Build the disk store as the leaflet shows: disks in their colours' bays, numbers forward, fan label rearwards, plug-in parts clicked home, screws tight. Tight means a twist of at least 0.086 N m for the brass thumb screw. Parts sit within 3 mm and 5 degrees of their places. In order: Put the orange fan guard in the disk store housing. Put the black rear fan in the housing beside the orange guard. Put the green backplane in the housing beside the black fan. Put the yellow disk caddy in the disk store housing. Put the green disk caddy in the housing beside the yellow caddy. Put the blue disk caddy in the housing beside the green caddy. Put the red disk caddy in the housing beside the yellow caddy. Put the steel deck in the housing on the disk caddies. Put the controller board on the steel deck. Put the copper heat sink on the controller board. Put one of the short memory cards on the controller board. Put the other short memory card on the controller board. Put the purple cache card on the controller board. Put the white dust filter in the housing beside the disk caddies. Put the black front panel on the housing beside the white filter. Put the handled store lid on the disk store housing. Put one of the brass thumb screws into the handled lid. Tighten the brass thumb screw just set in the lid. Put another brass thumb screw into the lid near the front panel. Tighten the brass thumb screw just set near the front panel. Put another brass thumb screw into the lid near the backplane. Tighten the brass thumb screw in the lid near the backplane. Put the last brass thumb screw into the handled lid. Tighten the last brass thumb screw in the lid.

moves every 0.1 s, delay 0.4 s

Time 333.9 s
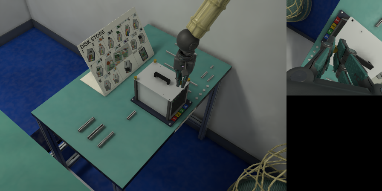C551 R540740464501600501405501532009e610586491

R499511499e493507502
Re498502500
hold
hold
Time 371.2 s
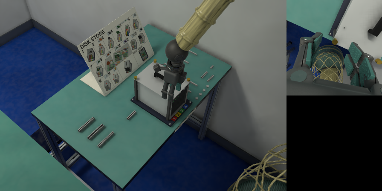C551 R530740453500600499550501586060e598585463

R505480496e516491504
R502489498e509496505
R501496499e503499502
hold
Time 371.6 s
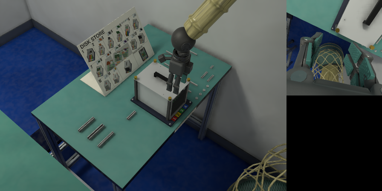C551 R534726450499600500550501586060e611576462

hold
R500500500
hold
hold
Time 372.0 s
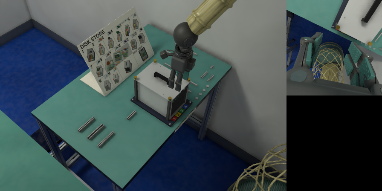C551 R535720449500600500550501587060e616574463

hold
hold
hold
hold
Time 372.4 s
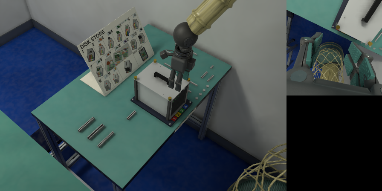C551 R535720449500600499550501587060e616574463

hold
hold
hold
hold
